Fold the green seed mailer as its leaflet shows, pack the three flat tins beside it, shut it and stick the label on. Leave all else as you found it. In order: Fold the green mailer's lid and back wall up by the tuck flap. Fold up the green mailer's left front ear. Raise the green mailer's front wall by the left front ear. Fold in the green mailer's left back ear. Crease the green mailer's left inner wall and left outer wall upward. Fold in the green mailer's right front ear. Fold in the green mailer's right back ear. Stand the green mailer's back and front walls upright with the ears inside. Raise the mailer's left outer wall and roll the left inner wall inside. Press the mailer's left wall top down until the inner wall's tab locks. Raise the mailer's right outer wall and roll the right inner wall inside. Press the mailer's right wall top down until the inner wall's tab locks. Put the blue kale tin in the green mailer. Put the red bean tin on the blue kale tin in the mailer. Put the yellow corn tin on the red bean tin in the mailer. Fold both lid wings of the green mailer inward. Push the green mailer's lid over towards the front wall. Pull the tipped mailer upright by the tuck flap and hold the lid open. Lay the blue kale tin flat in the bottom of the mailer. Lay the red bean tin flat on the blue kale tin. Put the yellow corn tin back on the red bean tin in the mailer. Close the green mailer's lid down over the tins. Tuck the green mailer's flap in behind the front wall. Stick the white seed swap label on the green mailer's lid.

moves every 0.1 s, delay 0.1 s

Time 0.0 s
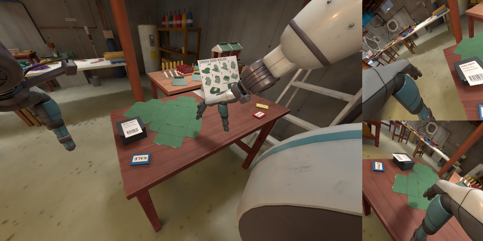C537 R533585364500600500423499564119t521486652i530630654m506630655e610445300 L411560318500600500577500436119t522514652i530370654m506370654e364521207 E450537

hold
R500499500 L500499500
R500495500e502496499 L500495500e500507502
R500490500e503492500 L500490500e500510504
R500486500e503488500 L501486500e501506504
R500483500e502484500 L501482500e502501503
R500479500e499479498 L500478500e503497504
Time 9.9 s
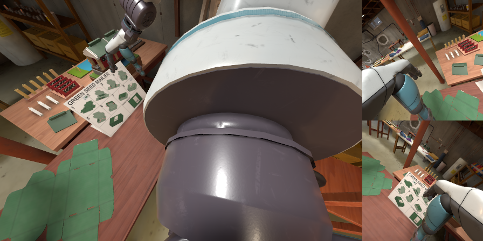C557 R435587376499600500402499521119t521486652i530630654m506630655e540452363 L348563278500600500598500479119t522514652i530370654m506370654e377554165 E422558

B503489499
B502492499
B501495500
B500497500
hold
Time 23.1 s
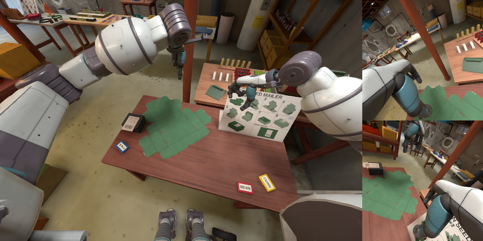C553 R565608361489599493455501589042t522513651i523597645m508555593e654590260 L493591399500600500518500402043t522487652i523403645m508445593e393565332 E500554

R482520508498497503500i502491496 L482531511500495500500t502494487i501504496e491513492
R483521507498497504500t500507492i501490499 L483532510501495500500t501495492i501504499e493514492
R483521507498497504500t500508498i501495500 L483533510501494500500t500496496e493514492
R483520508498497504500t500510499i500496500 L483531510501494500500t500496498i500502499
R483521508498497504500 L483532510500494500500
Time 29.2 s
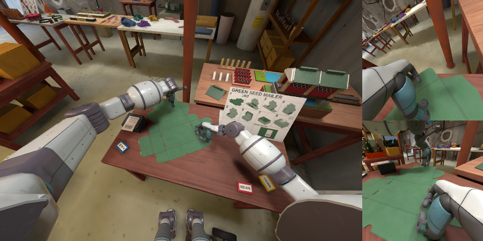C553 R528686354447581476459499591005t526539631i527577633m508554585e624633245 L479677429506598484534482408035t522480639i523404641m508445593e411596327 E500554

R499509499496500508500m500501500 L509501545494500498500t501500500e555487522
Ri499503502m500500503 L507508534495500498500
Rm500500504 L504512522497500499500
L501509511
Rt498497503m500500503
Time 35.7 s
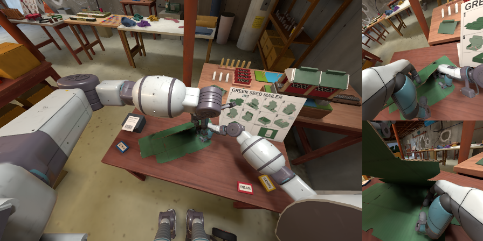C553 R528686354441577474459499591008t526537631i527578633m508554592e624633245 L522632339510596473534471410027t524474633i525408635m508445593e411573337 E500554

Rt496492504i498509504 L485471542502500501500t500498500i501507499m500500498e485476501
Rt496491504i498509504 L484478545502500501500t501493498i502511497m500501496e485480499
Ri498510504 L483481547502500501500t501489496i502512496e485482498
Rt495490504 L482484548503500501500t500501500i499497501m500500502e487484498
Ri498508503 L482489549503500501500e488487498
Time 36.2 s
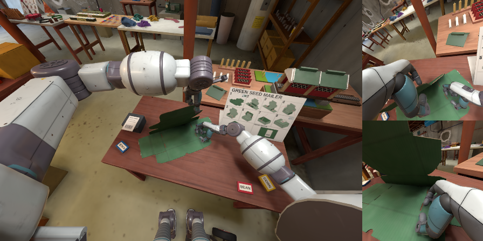C553 R528686355441577475459499591012t526536632i526583634m508554592e624633245 L513619362508597477534475409013t525466631i526419632m508446590e404561337 E500554

Rt498493502i499503501 L482493550503500501500e490489498
Rt499497501i500498500m500500499 L482498551503500501500t500502501e492492498
Rt499500500i501494499m500500496 L481500551504499501500e493495499
Rt499504499i501491498 L481497549504499501500e495494499
Rm500500496 L482492542504501500500e495492499
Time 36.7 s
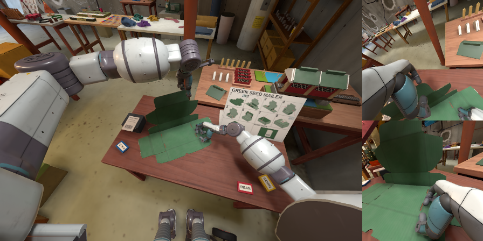C553 R528686354441577474459499591011t526536631i526581633m508554590e624633245 L503616388506598481535480409024t524472634i525411635m508445593e399556336 E500554

Rt498503501i500497500m500500496 L484484521503504500500
Rt498501501i499502501m500500496 L484484496502506500500
Rt498499502i499504502m500500496 L485487474503508500500
R498506499t498497502i499505502m500500496 L487494461503510500500
R497500500m500501497 L489498455502511501500e471497485
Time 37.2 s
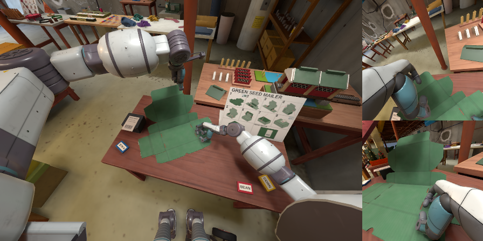C553 R528686354441577474459499591006t527539630i527577632m509554584e624633245 L494609389504599486526485405024t524472634i525411635m508445593e391552333 E500554

R496492502t498496502m500501500 L489498455501511501500e473495485
R495484504i499503502m500500503 L489498455501511501500e474497483
R495479505501499500500t499497501i499503501m500500508 L488501455501511500500e473500481
R494485504504493497500t499497501m500500508 L485509455501514500500e470503477
R492494503508487494500m500500507 L481518457501517500500e465507472
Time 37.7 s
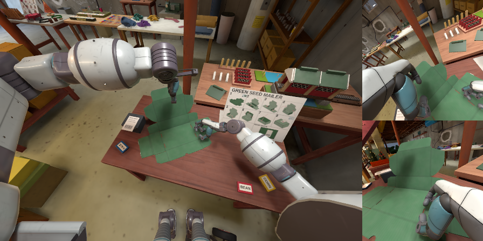C553 R526679355442577474457499590014t525534633i526583635m509554587e624632247 L488608366501599490506490401024t524472634i525411635m508445593e376551324 E500554

R492497505510484492500m500500504 L478525462501521500500e461510465
R492499504510483491500 L476532465501523499500e458511459
R491500504510483491500 L474537468501524499500
R491501503510483491500 L474539470501524499500
R491500503510483491500 L475540473501524498500
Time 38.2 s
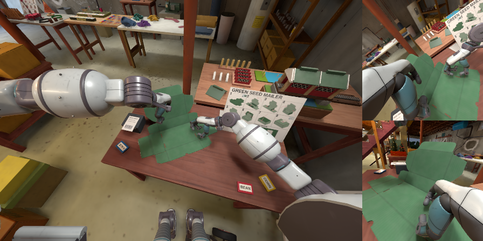C553 R522679357463589475432492573016t524533633i525584635m509555593e623630257 L476623347497600494466494406024t524472634i525411635m508445593e356555305 E500554

R491500503510483492500 L477543476501523498500
R491500503510483492500 L479547481501520498500e478507464
R492500504511483491500 L482550485501516499500e485508474
R492500504511483491500 L486553491501512499500e493513483
R491501503510483491500 L490554496500508498500e498517490
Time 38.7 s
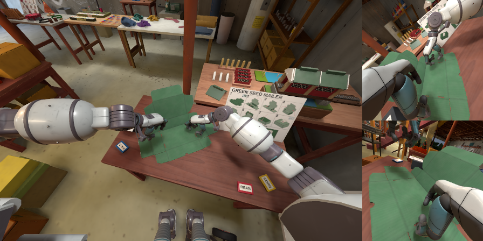C553 R518679360486598487410493543016t524533633i525584635m509555593e620627270 L464649336498600498434497425024t524472634i525411635m508445593e342562284 E500554

R491501502510483492500 L493554500500506498500e502519495
R492502502509485492500 L494555501501506499500e505520499
R494505502506489494500 L494554501501506499500e506520501
R496510501503494497500 L494551500501505499500e507520502
R499513500 L497539500501504499500
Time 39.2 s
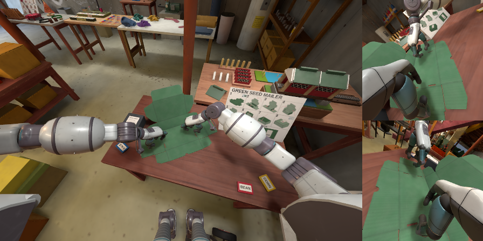C553 R515680361500600499402500521016t524533633i525584635m509555593e617626277 L461675336499600499426499432024t524472634i525411635m508445593e344570283 E500554

R500512501501500500500 L499526501
R500514500 L499518500
R500514499 L500514499
R500508499 L500508500
hold
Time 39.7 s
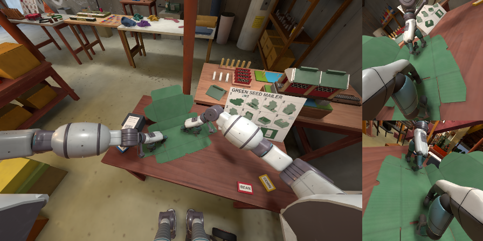C553 R515686362500600500402499521016t524532633i526583634m509555593e616628277 L461686337500600500424501434023t524472633i525412634m508445593e346576284 E500554

Ri500500501
Li500499502
R500505497i500501502 L499506498500501501500
R500505487500503500500 L497506493500504501500
R500505476500506500500 L494506488499506500500i500499503
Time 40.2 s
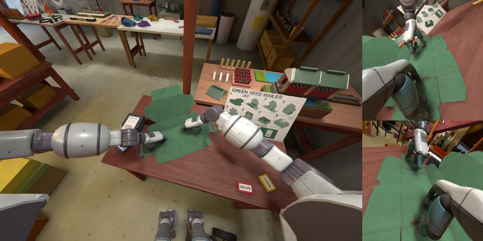C553 R515686362499600500402499521015t523533633i526583634m509555593e616628276 L461686336500600501424501435023t524472633i525411634m508445593e346576284 E500554

R500504470500507500500t501500501i499501503 L493506485499507501500
R501504470500507499500t502500501 L492506484500507501500t500502501i500501503
R501504471500508499500i499502503 L492507485500508501500
R503505472499508499500 L494507488499509502500i500502503
R508505473499509499500 L500507492498510502500t500502501
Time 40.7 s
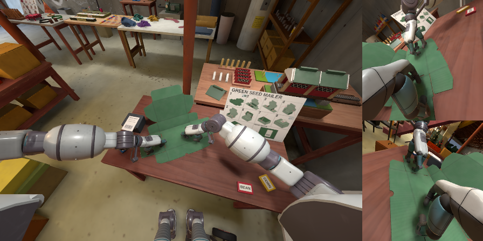C553 R515686347499600500406499535015t525533633i526583635m509555593e621629265 L458686330502600501416502446023t524472633i525410634m508445593e343572282 E500554

R513505474500510499500 L506507497499511502500
R516505475500511499500 L509507499499511502500e514488528
R517506476499511499500t499500500 L512507499499511502500
R522506481499510499500 L517507503499511501500i499495504
R526506487500510499500 L522507507499510501500i499494504
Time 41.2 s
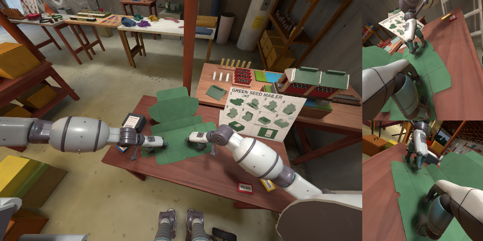C553 R521686335499600500414499552017t525533634i525586636m509555593e629629250 L462686329501600501407501462022t524473633i526416634m508445593e348566292 E500554

R529506490500509499500i500498502 L526507511500510501500i498492504
R527506492499508499500 L525507511500509501500i498490504
R519506495499505498500i500496501 L515507508i498489504
Ri500496500 L505507504499502501500i498489504
Ri501495500 Lt500500501i498489504
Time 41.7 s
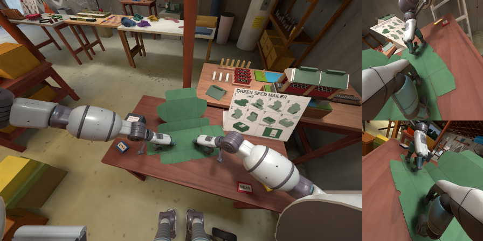C553 R531686331498600501422498562017t524533634i525587637m509555593e635624238 L472686333501600500403501475022t524473633i526415634m508445593e359561308 E500554

R503506500
R504503500i501494499 L499504501i498488505
R504493501 L499492500t499501501
R502484506499499499500 L499480497500500500500i498489504
R498485520500492500500i500499499 L498475486501502497500i499497501
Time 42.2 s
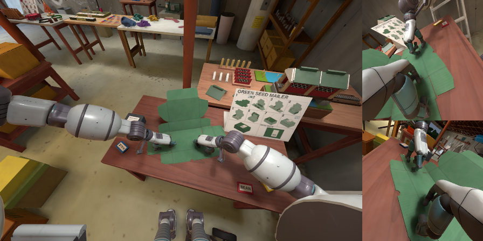C553 R532684331500600501422499562014t524533634i526581636m509555593e636623238 L472683332501600500403501476027t524472634i524404639m508445593e359558308 E500554

R495495532499486500500i500502500 L495479472502503494500t500500499i501506497
R494503539499483500500 L492484464502504491500i501508497
R494505538499484500500i500502500 L492488464501505491500i501507497
R497508526500490500500 L496493478500503494500
R499512512500495500500
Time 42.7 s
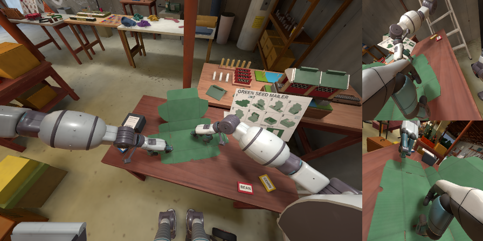C553 R530682348500600500409500541015t524533634i526583635m509555593e634622257 L470673318513599503402513483024t524473633i525411635m508445593e349554296 E500554

R501514503
R500513501
R499514499 L500501499
R500515498
hold
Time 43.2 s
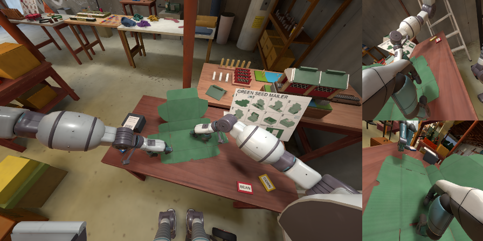C553 R530686351499600501408499539014t524533633i526582634m509555593e630623261 L470673317514599503403514483024t524473633i525411635m508445593e348554296 E500554

R500514498t500499501i499502502
R500514498i499502503
L500500502
Rt501498503i499503504
hold
Ri499504505
L499499502
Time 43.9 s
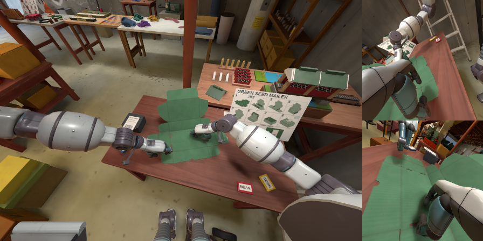C553 R530686351499600500408499539014t524534632i526582633m509555593e630623261 L470673317514599502403514482024t524473633i525411635m508445593e348554296 E500554

Rt501497503i498505505
Rt501497504i498505506
Ri498506506
Ri498507506
hold
Rt501497503i498508505 Le497505495
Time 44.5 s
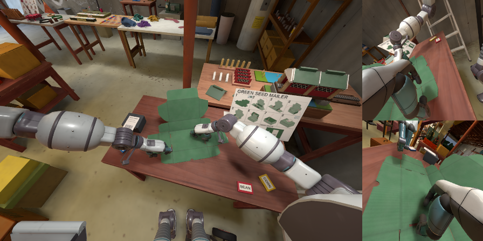C553 R530686351499600501408499539014t524533633i526581634m509555593e630623261 L469673317514599502403514482024t524473633i525411635m508445593e348554296 E500554

Ri498509505 Le495509491
Rt501496503 Le494511489
Ri497510506 Le494512488
Le494514487
Ri497511506 Le494514486
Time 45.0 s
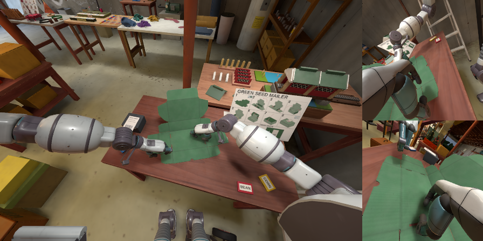C553 R530686351499600501408499539014t524534633i526581634m509555593e630623261 L469673317514599502403514482024t524473633i525411635m508445593e346558292 E500554

Le494515485
Ri497512506 Le494516483
Rt501495503 L500501501e495517484
Rt502495503i497513506 Le496516484
Rt502494503 Le496517484
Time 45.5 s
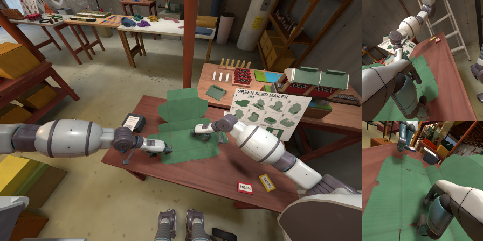C553 R530686351499600501408499539014t524534633i526582634m509555593e631623261 L469673317514599502403514482024t524473633i525411635m508445593e343566284 E500554

Ri497514506 Le496516484
Le497517485
Rt502494504 Le498516484
Ri497515507 L500501501e498517484
Le499516484
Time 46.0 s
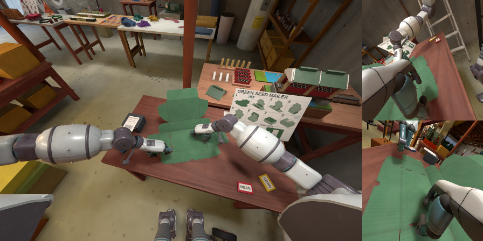C553 R530686351499600501408499539014t524533633i526582635m509555593e631623261 L469673317514599502403514482024t524473633i525411635m508445593e341574276 E500554

Ri497515506 Le500517485
Rt502493503 Le500516485
Ri497516506 Le501517485
Le501517485
Rt501493503 Le502517485
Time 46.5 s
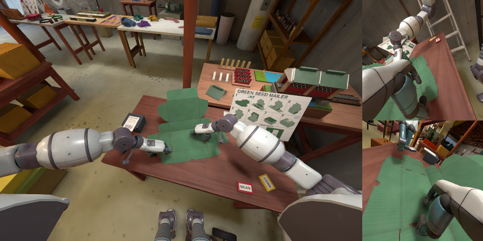C553 R530686351499600501408498539015t525533633i526583635m509555593e631623261 L469673317514599502403514482024t524473633i525411635m508445593e341583268 E500554

L501501501500501500500e502518485
Ri497516507 Le503517485
Le504518484
Le504518483
Ri497517507 Le505519483
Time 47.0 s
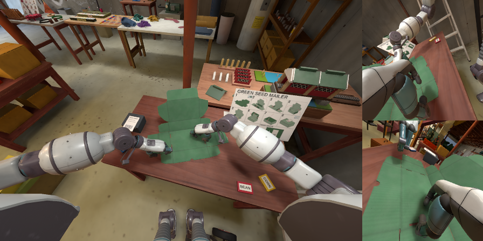C553 R530686351498600501408498539016t525532633i526583635m509555593e631623261 L469673317514599502402514483024t524473633i525411635m508445593e342592260 E500554

Rt500495503 Le505519483
Rt500495502 Le506520483
Le508521482
Le509522481
Rt500495501i496517507 Le511523481
